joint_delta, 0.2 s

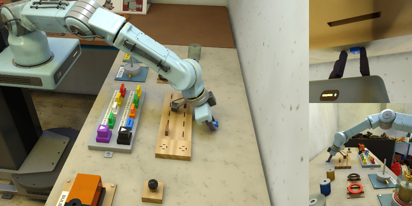R joints 33 72 29 53 -31 37 -28, 794 -256 15, 51 3 -86, -7 100 -1, 33. Torso joints 507. Camera 709 -975 620, -11 79 -61, 99 14 0

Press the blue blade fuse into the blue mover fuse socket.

R503470490532505491526494
